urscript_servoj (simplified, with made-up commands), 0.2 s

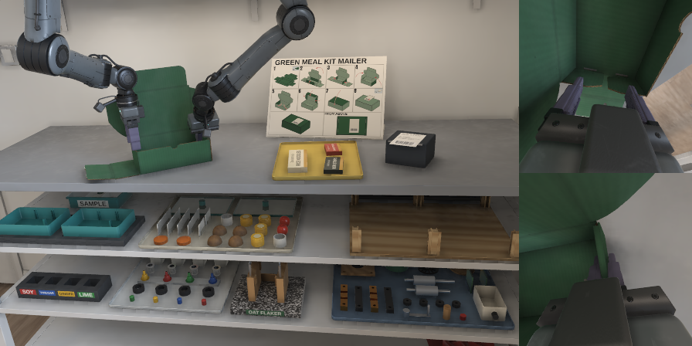R joints 10 24 -77 77 22 -47 62, 349 -107 39, 50 0 -86, 0 -100 0, 13. L joints 0 15 -32 84 -42 -71 -17, 329 121 85, 1 0 -100, -100 0 -1, 79. Torso joints 783. Base. Camera -1205 273 534, 87 -33 -36, -37 -93 -6
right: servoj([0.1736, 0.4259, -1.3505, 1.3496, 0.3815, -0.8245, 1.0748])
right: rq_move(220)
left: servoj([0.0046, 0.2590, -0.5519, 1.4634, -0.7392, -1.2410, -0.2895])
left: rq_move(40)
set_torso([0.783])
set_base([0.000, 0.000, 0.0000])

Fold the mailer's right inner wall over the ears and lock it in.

right: servoj([0.1709, 0.3936, -1.3515, 1.2769, 0.3780, -0.7836, 1.0839])
right: rq_move(228)
left: servoj([0.0042, 0.2601, -0.5537, 1.4540, -0.7372, -1.2350, -0.2912])
set_torso([0.782])
set_base([0.000, 0.000, 0.0002])
